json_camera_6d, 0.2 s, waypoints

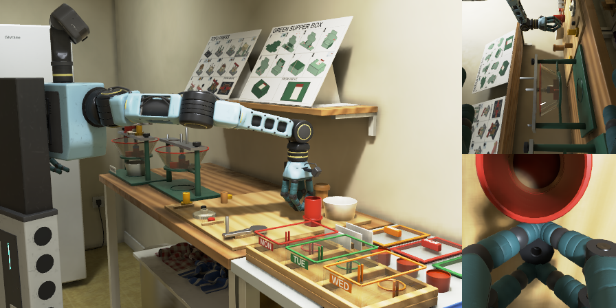R 196 151 1493, 1 99 16, -82 10 -56, 0, tips 21 -3 130, 19 4 131, -19 1 129, -19 -5 131. L -632 -2 1875, 88 4 -48, 5 98 17, 112, tips 19 66 131, 19 -66 131, -19 -66 131, -19 66 131. Base. Camera 448, -1 -99 -16
{"right": {"position": [0.196, 0.151, 1.493], "rotation": [0.572, 0.129, -0.810, -0.820, 0.101, -0.563], "gripper": 0.000, "thumb": [0.021, -0.003, 0.130], "index": [0.019, 0.004, 0.131], "middle": [-0.019, 0.001, 0.129], "ring": [-0.019, -0.005, 0.131]}, "left": {"position": [-0.632, -0.002, 1.875], "rotation": [-0.476, 0.172, -0.863, 0.052, 0.985, 0.167], "gripper": 0.112, "thumb": [0.019, 0.066, 0.131], "index": [0.019, -0.066, 0.131], "middle": [-0.019, -0.066, 0.131], "ring": [-0.019, 0.066, 0.131]}, "base": [0.000, 0.000, 0.000]}

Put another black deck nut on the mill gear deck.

{"right": {"position": [0.189, 0.141, 1.497], "rotation": [0.611, 0.124, -0.782, -0.792, 0.106, -0.601], "gripper": 0.001, "thumb": [0.019, 0.005, 0.126], "index": [0.019, -0.013, 0.122], "middle": [-0.019, -0.010, 0.123], "ring": [-0.019, 0.009, 0.123]}, "left": {"position": [-0.632, -0.002, 1.875], "rotation": [-0.476, 0.172, -0.862, 0.051, 0.984, 0.168], "gripper": 0.112, "thumb": [0.019, 0.066, 0.131], "index": [0.019, -0.066, 0.131], "middle": [-0.019, -0.066, 0.131], "ring": [-0.019, 0.066, 0.131]}, "base": [0.000, 0.000, 0.000]}
